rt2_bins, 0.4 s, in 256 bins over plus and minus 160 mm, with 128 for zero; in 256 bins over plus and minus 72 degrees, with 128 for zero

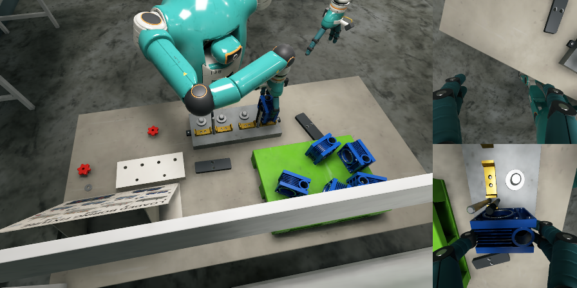R 376 60 121, 0 0 -100, -92 40 0, 78, tips 0 -49 145, 12 46 147, -12 46 146. L 306 380 221, 0 1 -100, 1 -100 -1, 126, tips 0 75 145, 12 -74 147, -12 -74 147. Base. Camera 749 -436 822, -42 27 -87, 56 83 -1

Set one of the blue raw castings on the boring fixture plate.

0 128 128 115 128 128 128 126 128 128 128 128 128 128 128 128 128 128 128 128 128 128 128 0 128 128 128 128 128 128 128 128 128 128 128 128
